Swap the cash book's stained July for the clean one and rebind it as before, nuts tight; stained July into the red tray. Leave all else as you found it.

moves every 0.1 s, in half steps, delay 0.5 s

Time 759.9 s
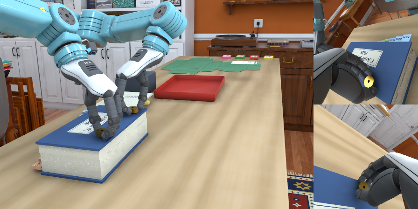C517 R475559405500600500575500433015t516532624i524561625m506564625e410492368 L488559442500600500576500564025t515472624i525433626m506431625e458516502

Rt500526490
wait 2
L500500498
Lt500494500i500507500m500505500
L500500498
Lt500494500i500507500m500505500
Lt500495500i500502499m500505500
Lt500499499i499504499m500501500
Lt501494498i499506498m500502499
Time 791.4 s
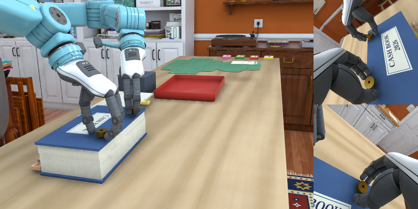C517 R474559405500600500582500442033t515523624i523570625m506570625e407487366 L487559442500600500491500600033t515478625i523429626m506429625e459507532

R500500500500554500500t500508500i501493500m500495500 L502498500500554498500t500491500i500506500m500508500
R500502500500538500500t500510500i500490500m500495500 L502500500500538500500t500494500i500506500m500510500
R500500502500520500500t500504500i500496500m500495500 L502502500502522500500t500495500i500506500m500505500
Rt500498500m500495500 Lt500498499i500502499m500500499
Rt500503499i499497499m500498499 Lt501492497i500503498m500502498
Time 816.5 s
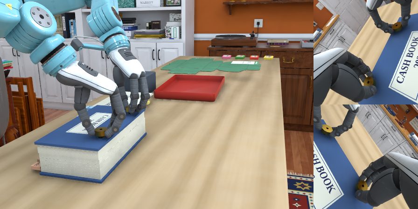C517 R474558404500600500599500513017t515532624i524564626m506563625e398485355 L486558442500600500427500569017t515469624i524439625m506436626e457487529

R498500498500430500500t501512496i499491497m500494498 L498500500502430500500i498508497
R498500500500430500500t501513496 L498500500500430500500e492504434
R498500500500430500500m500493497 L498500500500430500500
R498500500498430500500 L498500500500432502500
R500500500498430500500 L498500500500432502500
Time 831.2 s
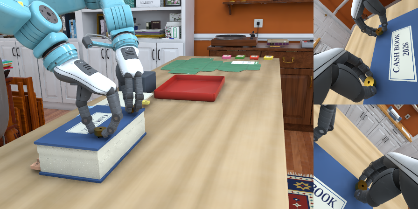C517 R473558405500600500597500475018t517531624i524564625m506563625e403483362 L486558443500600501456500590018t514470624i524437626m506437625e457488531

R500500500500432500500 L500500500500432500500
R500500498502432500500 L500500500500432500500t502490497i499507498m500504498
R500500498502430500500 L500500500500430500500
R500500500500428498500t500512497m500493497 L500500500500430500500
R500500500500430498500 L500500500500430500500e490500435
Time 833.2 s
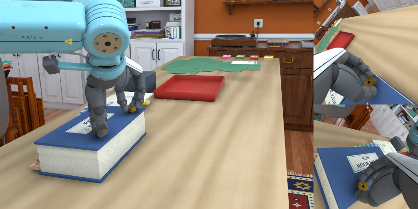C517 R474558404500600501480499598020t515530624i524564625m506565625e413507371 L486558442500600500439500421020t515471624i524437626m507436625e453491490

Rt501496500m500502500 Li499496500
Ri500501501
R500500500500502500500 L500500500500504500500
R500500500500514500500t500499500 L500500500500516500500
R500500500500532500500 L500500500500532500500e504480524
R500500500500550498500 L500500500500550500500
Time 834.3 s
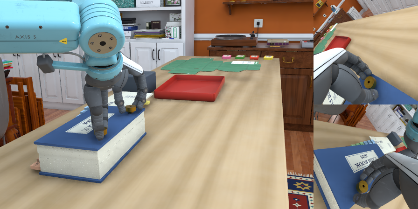C517 R474558404500600500491500600032t515523624i524570626m506571625e411507367 L486558442500600500429500429033t515477624i524429626m507429625e453489493

R500498502502568500500 L500498500498568500500
R500498502502570500500 L500498502500568500500
R498502502502568500500 L500502502500568500500
R500500502500566500500 L500500500500566500500e500502555
R498500502500568502500e507470519 L500500502500566502500
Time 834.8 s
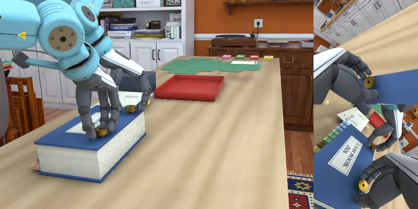C517 R473558404500600499551501586033t515523624i524570626m506571625e399501352 L486558442500600501401500483033t515477624i524429626m507429625e456485507

R500498500500570500500 L500500502500568502500
R502500500500572500500 L502502500500570500500e499510535
R504496501500572498500 L502498500498570500500
R500498502500570498500 L500498502498568500500
R500500500502570500500 L502500502500568500500
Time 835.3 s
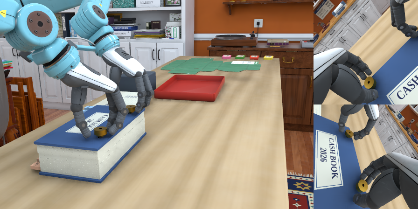C517 R473558404500600499591500541033t515523624i524570626m506571625e396486353 L486558443501600500411500545033t515477624i524429626m507429625e457485523

R502502500502570500500e534492549 L502502500500570498500
R500502500500570500500 L500502500500572500500
R500498502498570500500 L500500502500572500500
R500500502500568500500 L500502500500570500500
R502502500500568500500 L500502498500570498500
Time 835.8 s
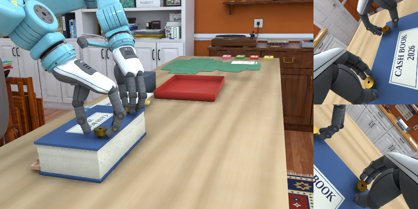C517 R473558405500600499597500477033t515523624i524570626m506571625e402483360 L486558443500600500455500589033t515477624i524429626m507429625e457488532

R502500500500568500500e529512556 L500500498500570498500e505520439
R500500500500568500500 L500500500500570500500
R500500500498566500500t500503500i500496500m500498500 L500500500500568500500t501496500i500505499m500503500
R500502500498554500500t500508500i500494500m500492500 L500502500502556498500t501494500i500507499m500508500
R500500502500540500500t500510500i500494500m500490500 L500500500502540498500i500506500m500505500
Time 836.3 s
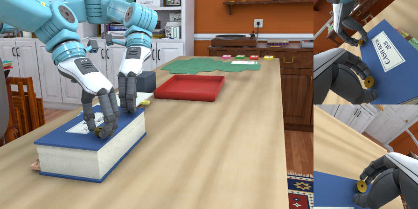C517 R473558405500600500564500423033t515523624i524570626m506571625e410484373 L486558443499600500517500599033t515477624i524429626m507429625e460502528

R500500502500522500500t500504500i500494500m500495500 L500500500502520500500t500496500i500504500m500505500
R500500500500506500500t500500499i500498500m500501500 L500500500500506500500t500496500i500504500m500501500
Rt501506498i499496499m500499499 Lt500498499i500501499m500502499
Rt501512497i499494498m500496498 Lt500493498i500503499m500504498
Rt501509498i499496498m500497499 Lt501490497i499504499m500506498
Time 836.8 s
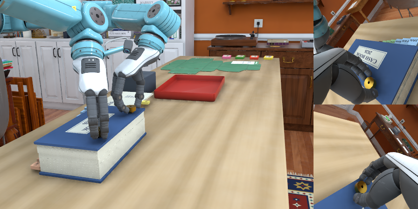C517 R473558405500600499509499400027t515526624i524567626m506568625e417489386 L486558443500600500570501571027t515474624i524433625m507432625e460507510

Rt501507498 Lm500505498
Rt501508498i499496498 L502500502i499505499
Rt501510498i499494499m500497499
L502500502m499506498
Rm500496499 Lt501490497i499506498m499507498
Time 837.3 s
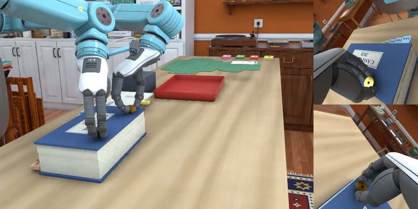C517 R473558405500600500499500400019t515530624i524564625m506563625e417490388 L486558443500600500577500564019t515470624i524436625m507436625e459507506

Rt501510497i499494498 Lt501488497i499507498
Lt501487496i499508497m500508497
R500500498500492500500 L502498500502492498500i499508498
R500498500500478500500 L502498500502478498500
R502498500500462500500e488478477 L502498502500462500500e506490554
R502498500500444500500t501511497 L502498502500444500500
R500498500500434500500 L502498502500432500500
R500500500500432500500t501512496i499494498 L502498502498430498500
R500498500500430500500t501513496i499493498m500496498e472482448 L500498502498430498500e494472568
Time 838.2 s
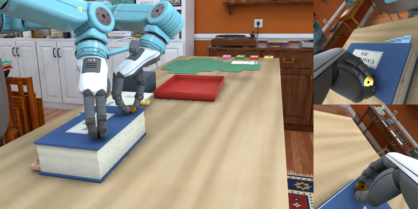C517 R473558405500600500502500400018t515529624i524563625m507562625e417490388 L486558443500600500575500566018t515469624i524437625m506436625e459507507

R500498500500430500500 L500498502498428500500
R500498500502432500500m500495498 L502498502500428500500
R500498500502432502500t500513496e466494447 L502498502500430500500e489440522
R498500500500432502500i498492498 L500498502498430500500
R498500500500432500500t501514497 L500498502498430500500
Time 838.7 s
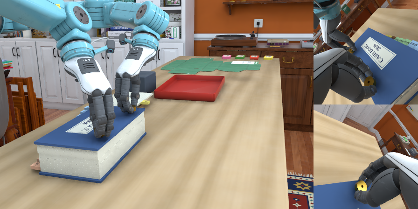C517 R473558405500600499550500413018t516530624i524563625m506562625e413485377 L486558443500600501535499594018t516469624i524436625m506436625e460504524

R498502500502434500500e467506456 L498500502500432500500e492460487
R498502498502432500500 L498500502500432500500
R500500500500432502500t501513496i499491497m499493497 L500500502500430500500
R498502500500432502500 L500500500500430500500
R498500498500432500500 L500500500500430498500
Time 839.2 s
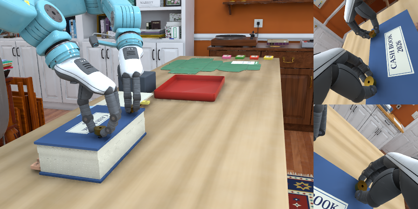C517 R473558405500600499592500461017t515531624i524564625m507562625e404483363 L486558443500600501471499596017t516469624i524436625m506437625e458491532

R500500500500432500500 L500500500500432500500
R500502500500432502500e497562480 L500500500500432500500
R500502498502432502500 L500500500500430500500t499488497i498509497
R498502498502436500500 L500500500500436500500
R498500500500448500500 L500500502500450500500
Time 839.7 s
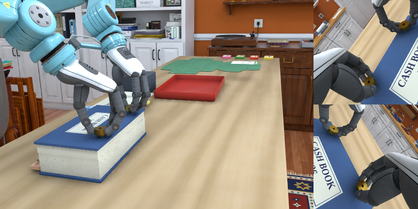C517 R473558405500600499597500523017t515532624i524564625m506563625e397485354 L486558443500600500420500560017t517469624i524436626m506437625e457484526

R498500500498464500500 L498500502500466500500e495496464
R498500500498482500500 L498498500502484500500t499490498i499505499m500503499
L498496500t499489497i499506498
R498496500t503512496 L498494502500500500500t499490497i499505498
R498492500 L500492502i499506498
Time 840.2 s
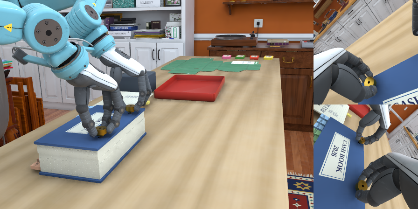C517 R473558404500600500566500575017t514532624i525564625m506563625e397499350 L486558443500600500400500502018t516470624i524437625m506438625e457484512

R498490498 L500490500t499491497
R498490498 L500490500i499505499
R500490500 L500490500t500491498
R500492502 L500492500
R500494502 L500494498
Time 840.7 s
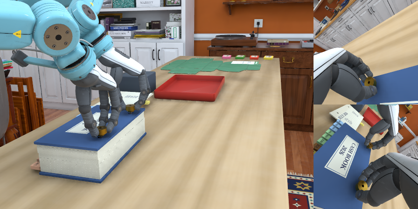C517 R473557404500600500553500585017t514532624i525564625m506563625e399502352 L486557443500600501401500486018t516470624i524437625m506437625e456484508

R500494500 L500494498
hold
hold
hold
R496498488500510500500e486488490 L509500507500504500500
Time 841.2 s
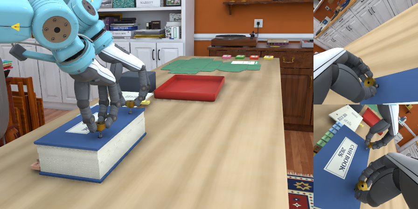C517 R473555404500600500553500585017t515531624i525563625m506562624e399501352 L486555443500600500401500486018t514470624i524437625m506437625e456483508

R492496475500522500500e477480481 L520498513500508500500
R485494458500538500500 L536494521500512500500
R479496444500552500500 L551494527500518500500t502491497
R477498441500562500500 L557500532500522500500
R477504445500566500500 L560508533500526500500
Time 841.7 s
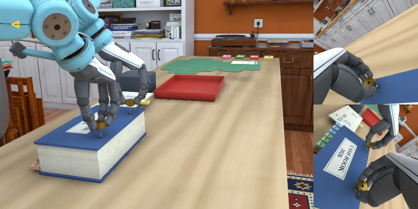C517 R473554404500600500553500585017t515531624i525563625m506562624e399501352 L486554443500600500401500486018t514470624i524437625m506437625e456482508

R482510450500566500500e463468483 L557520532500530498500
R485518454500566500500e476476491 L549534529500530498500
R486530460500566500500e487490496 L536548521500526500500
R487542468500564500500e500504500 L524556514500520500500
R492556477500560500500 L513560508500516500500
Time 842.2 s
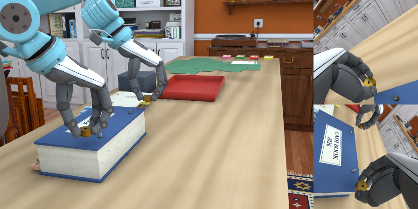C517 R468553391500600499584500553017t515531624i525563625m506562624e388494344 L498554449500600501400500502018t515470624i524437625m506437625e457484517

R496566486500554500500 L507558505500512500500t501490498i499506498m500505498
R499564494500540500500 L502548502500508500500t500491498m500504498
R500550498500528500500 L502532500498504500500
R498534498500516500500 L500520500498502500500
R498522498 L500514500
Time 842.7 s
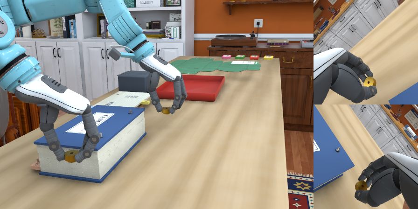C517 R465560381500600499600500502017t515531624i525563625m506562624e382490341 L508564455500600501403500524018t516470624i524437625m506437625e458491526

R500514500 L500510500
R500508500
L500502500
R500500500
hold
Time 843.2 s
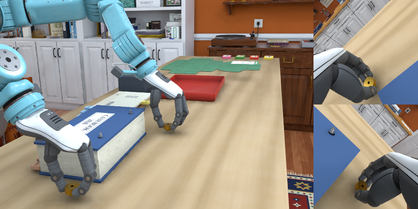C517 R464575379500600500595500469017t515531624i525563625m506562624e388498343 L509575456500600500405500531018t515470624i524437625m506437625e459498526

hold
Rt500510497i498493498m501496498 Lt501493498i499504499m500503499
Rt500503499i499498499m500499499 Lt500498500i500501500m500501500
Rt500499500i500501500m500501500 Lt500501500i500499500m500499500
Lt500501500i500499500m500499500
Rt500499500i500502500m500502500 Lt500502500i500498500m500498500
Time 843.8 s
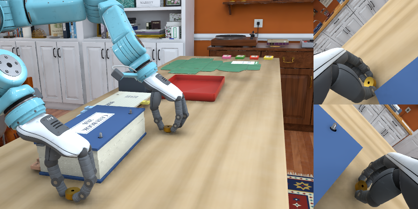C517 R464576379500600500595500469017t515531624i525563625m506562624e388499343 L509576456500600500405500531018t515470624i524437625m506437625e459499526

Rt500498500i500502500m500503500 Lt500502500i500498500m500497500
Rt500494500i500506500m500507500 Lt500505500i500494500m500494500
Rt500491500i500508500m500509501 Lt500507500i500492500m500491500
Li500493500
Lt500504500
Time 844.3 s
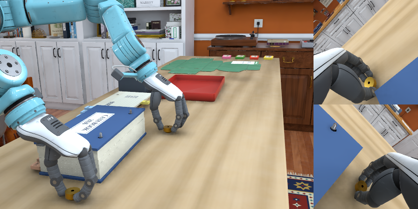C517 R464576379500600500595500469020t515529624i525565625m506563624e388499343 L509576456500600500405500531022t515472624i524436625m506436625e459499526

Ri499501500m500502500
Li500499500
hold
hold
hold
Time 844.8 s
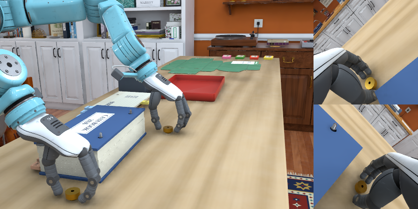C517 R464576379500600500595500469038t515520624i524574625m506573625e388499343 L509576456500600500405500531038t515479624i524427625m506426625e459499526

hold
R500498500t500497500i500503500m500503500 L500498500t500503500i500497500m500497500
R500488500t500491500i500509500m500509500 L500490500t500508500i500491500m500491500
R500476500t500497500i500503500m500502500e496482499 L500476500t500502500i500498500m500498500e500482500
R500456500t500494500i500505500m500505500e494470499 L498456500t500506500i500495500m500495500e497468505
R500438500t500491500i500509500m500509500e488464498 L498436498t501509500i500491500m500492500e494462511
R500418500t500486500i500514500m500515500e484458498 L500416500t500515500i500485500m500485500e492458511
R500410500t500483500i500517500m500517500e482456499 L500410500t500517500i499484500m500483500e489454510
R500422500t501483499i500516499m500517500e486464500 L500424500t500518499i499485500m500482500
R500444502t501487499i500511499m500512500e490474502 L500446500t500513499i500489499m500487500e495480505
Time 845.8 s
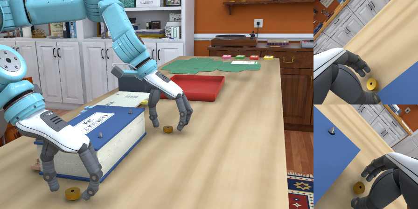C517 R464574379500600500595500469051t515514624i524580625m506580625e388497343 L509574456500600500405500531050t515485624i524420625m506420625e459497526

R500472500i500506499e494486501 L500470500i500493499e496486503
R502492500e498496500 Le498496498
hold
hold
Rm500501500
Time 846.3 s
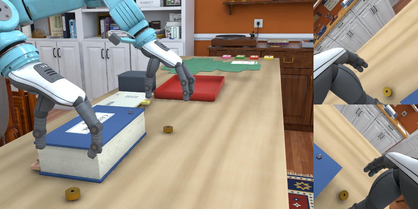C517 R464554379500600499595500469090t515495624i524600625m506599626e384487343 L509554455500600500405500531090t515506624i524401626m506401626e457486528

hold
hold
hold
Li499498499m499507500
Li496498499m498530495
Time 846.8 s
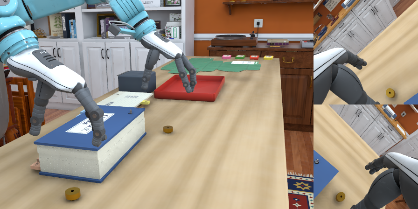C517 R464550379499600500595500469096t516488623i524606624m506606626e383485343 L509550455500600500405500531096t515512623i524396625m506394626e457485529

Li493498499m499554475
Li493498498m500551459
Li496498499m500530457
Lm500508476
Lm501503492
Lm501501496
hold
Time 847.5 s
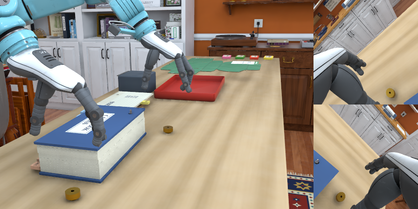C517 R464550379500600500595500469096t516488623i524606624m506606626e383485343 L509550455500600500405500531086t515512623i520396625m506427619e457485529

hold
Lm500500499
hold
Ri498500500m500492500
Ri496500500m499464493
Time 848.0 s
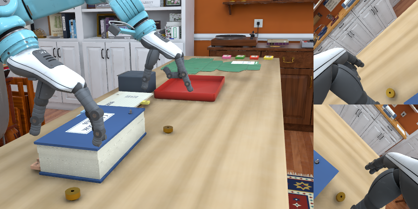C517 R464550379500600500595500469096t516488623i524606624m506606626e383485343 L509550455500600500405500531072t515512623i516394624m506457577e457485529

Ri493500500m499444471
Ri494500500m500451455
Ri496500500m501474462
hold
Ri499500500m501498493
Rm500500495
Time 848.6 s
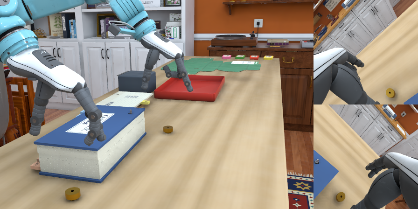C517 R464550379500600500595500469091t516488623i521606624m505581622e383485343 L509550455500600500405500531072t515512623i516394624m506457575e457485529

hold
Rm500500497
Rm500500499
R498500502502500500500t499508501i500497501 L498500500t500491502i499503501
R495500505508500497500t500514502i500492502 L486500504494500501500t500485502i499509502
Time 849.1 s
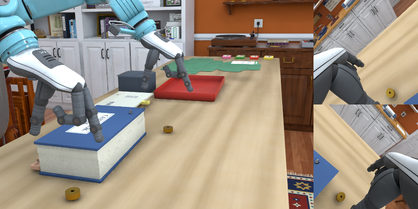C517 R464550379500600500595500469072t516488623i515606624m506543578e383485343 L509550455500600500405500531072t515512623i516394624m506457575e457485529

R487502510513500494500t500515501i500489502 L471500510486500504500t501484501i500511501
R478502517523500492500t500512500i500488500 L448502518477500508500t500488500i500512500
R473502522531500489500t500503500i500489500 L431504525471500510500t500497500i500511500
R470504527537500488500t500501500i500495500 L419504528465500511500t500497500i500505500e473518591
R468504529537500488500t500515499i500489500m500500498 L415506529463500512500t500495500i500503500
R470510527535502489500t500503500i500498500m501500500 L419508526465502511500t501486499i501509500m500500498
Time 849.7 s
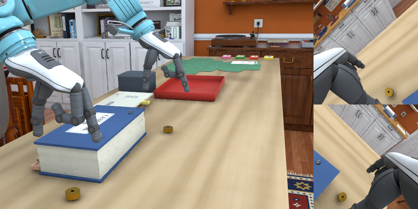C517 R463550380501600503595500469059t515498625i515600625m506543575e382486342 L507550456500600497405500531058t515501625i515401625m506457575e456485530

R473516524531500489500t500512499i500488499m500500499 L430514521472502512500t500496500i500506500m500500499
R483522519521500493500t500495500i500503500m500500501 L449522512479500509500t500504500i500499500
R492528513512500496500 L466528505487500506500m500500501
R499526508 L484528500
R501518504502500500500 L496520499i500499500
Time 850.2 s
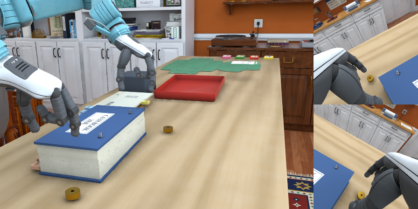C517 R456551387511594532595500469037t515512624i515583626m506543574e371492335 L487551462491594468405501531041t515491625i515413625m506457575e451489552

L500510498
R500502500 L502504500500500500500
hold
hold
R502510500e504496501 L500508498
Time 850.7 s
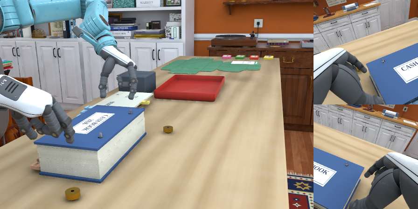C517 R453557392515588545595499469041t515509624i515585626m506543574e366500333 L476557463486588456405500531042t515492624i515414625m506457574e446498563

R502520502 L500518498
R503528504 L500530498
R503536506500500502500 L501538496e509512491
R503540506 L501538494
R503538504 L501536494
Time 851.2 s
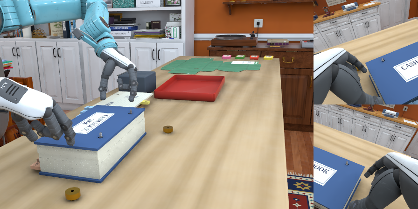C517 R453557392515588545595500469041t515508624i515586626m506543574e366500333 L476558463486588456405500531042t515493624i515414625m506457574e446499562

R503526504 L499526496
R503518504 L497516496498500500500
R501510506 L497508494
R501504508 L497504492
R502502512 L497502490
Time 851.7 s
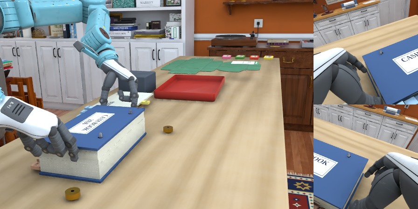C517 R454566393514588545595501469041t515508624i515586626m506543574e369504333 L477566462486588456405500531042t515493624i515414625m506457574e448502560

R502500512 L494502487t501499500
R502500514 L489502483t502499500
R502500516e515494506 L487500480t503499500
R503500520e515494506 L486502476t505499500
R501502522i502500500 L484502474t508499501i504501501
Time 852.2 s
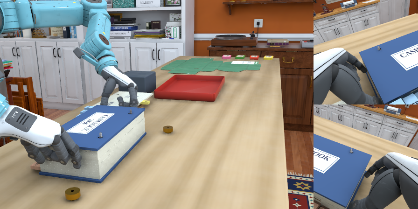C517 R455570395515588545595500469041t515508624i515586626m506543574e371506334 L476569461486588455405500531043t514493624i515414625m506457574e449505559

R501502520t505499500 L484502474t510499501
R503502520502496500500t507499500i504499500 L484502474t511500501i505502501
R503498520t509498501 L486498474t513500501i506502501
R503492520t510499501i505499501 L486494474t514500501
R501490518t512499501i506498501 L486490472t516500501i507503501
